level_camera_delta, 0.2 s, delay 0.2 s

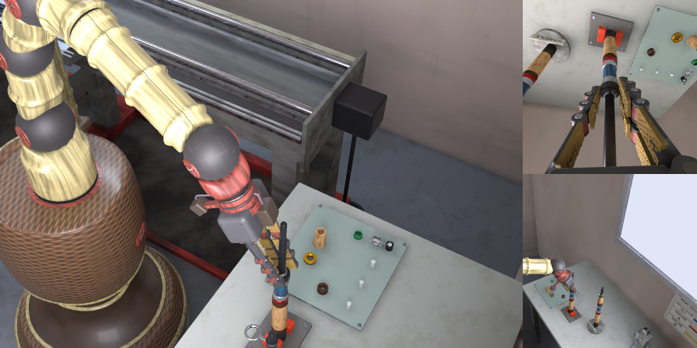R 32 920 600, 37 92 -13, 29 2 96, 28. Camera 1166, 0 75 67, 100 0 0

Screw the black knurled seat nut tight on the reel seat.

R501499503501577500491
